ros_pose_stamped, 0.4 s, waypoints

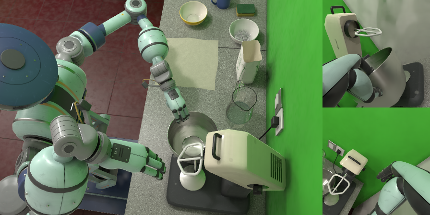R 454 -246 636, 0 0 -100, 100 0 0, 96, tips 15 -12 123, 21 106 124, 4 106 125, -13 107 122. L 508 65 187, 26 -37 -89, -51 73 -45, 0, tips 16 -39 124, 21 -52 124, 2 -49 124, -12 -54 121. Camera 593 -426 1360, -13 41 -90, 99 15 -7
right_pose: {position: {x: 0.4535, y: -0.2461, z: 0.6358}, orientation: {x: 0.708, y: 0.706, z: -0.001, w: 0.000}}
right_gripper: {position: 0.0960}
right_thumb: {thumb_x: 0.0149, thumb_y: -0.0120, thumb_z: 0.1231}
right_index: {index_x: 0.0211, index_y: 0.1056, index_z: 0.1242}
right_middle: {middle_x: 0.0039, middle_y: 0.1063, middle_z: 0.1253}
right_ring: {ring_x: -0.0126, ring_y: 0.1067, ring_z: 0.1216}
left_pose: {position: {x: 0.5076, y: 0.0650, z: 0.1870}, orientation: {x: -0.293, y: 0.927, z: -0.223, w: 0.070}}
left_gripper: {position: 0.0000}
left_thumb: {thumb_x: 0.0160, thumb_y: -0.0386, thumb_z: 0.1236}
left_index: {index_x: 0.0212, index_y: -0.0522, index_z: 0.1243}
left_middle: {middle_x: 0.0020, middle_y: -0.0494, middle_z: 0.1240}
left_ring: {ring_x: -0.0121, ring_y: -0.0535, ring_z: 0.1212}

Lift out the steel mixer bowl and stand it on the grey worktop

right_pose: {position: {x: 0.4527, y: -0.2459, z: 0.6367}, orientation: {x: 0.708, y: 0.707, z: -0.001, w: 0.001}}
left_pose: {position: {x: 0.4859, y: 0.1551, z: 0.1871}, orientation: {x: -0.334, y: 0.911, z: -0.226, w: 0.082}}
left_thumb: {thumb_x: 0.0210, thumb_y: -0.0796, thumb_z: 0.0976}
left_index: {index_x: 0.0189, index_y: -0.0298, index_z: 0.1123}
left_middle: {middle_x: 0.0054, middle_y: -0.0390, middle_z: 0.1174}
left_ring: {ring_x: -0.0115, ring_y: -0.0492, ring_z: 0.1184}
